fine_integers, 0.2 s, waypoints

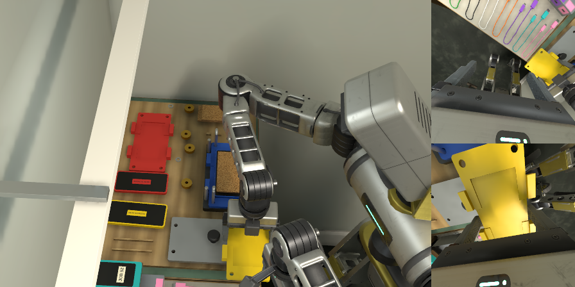R 310 -154 914, 0 0 -100, -94 35 0, 99. L 347 75 1076, 0 0 -100, 0 -100 0, 110. Base. Camera 655 486 2103, -23 -60 -76, -95 31 4
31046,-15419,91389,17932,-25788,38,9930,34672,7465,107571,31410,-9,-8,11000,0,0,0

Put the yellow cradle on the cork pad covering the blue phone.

30234,-21366,96021,17912,-25783,26,8929,34617,7409,107588,31412,-8,-4,11000,-3,-2,3
